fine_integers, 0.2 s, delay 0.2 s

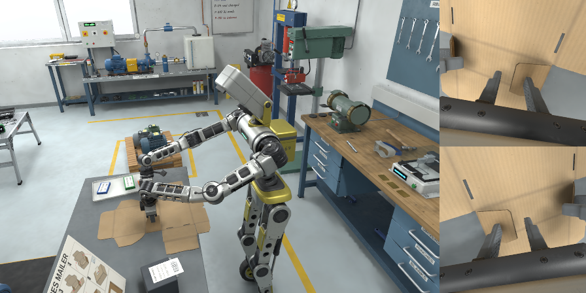R 590 -62 53, -1 32 -95, -1 95 32, 41. L 588 67 54, 0 -32 -95, -1 95 -32, 40. Base. Camera 517 1270 1007, -19 -87 -46, -97 23 -3
58965,-6240,5311,173,-30935,-5138,4050,58819,6738,5351,-189,30983,-5079,3994,0,0,0

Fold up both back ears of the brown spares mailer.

58912,-4804,2569,181,-30982,-4924,4051,58827,5321,2567,-168,31008,-4932,3987,-1,-1,-3
